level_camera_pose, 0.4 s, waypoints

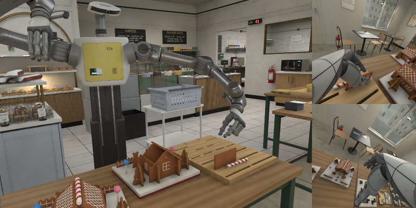R -386 -25 822, 0 100 0, 23 0 -97, 104, tips 9 -10 133, 25 112 135, 7 113 135, -11 113 131. L 297 340 999, -69 68 -25, -33 1 94, 9, tips 16 -32 134, 17 -68 135, 7 -47 80, -11 -43 72. Base. Camera 1298, -1 19 98, 100 4 0
R403494456500600500523500403104t500500500i500500500m500500500r500500500 L574585500431568475467501594009t500500500i500500500m500500500r500500500 B500500500

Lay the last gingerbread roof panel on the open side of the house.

R403494455500600500523500403104 L593599503439565454441501581008 B500501500
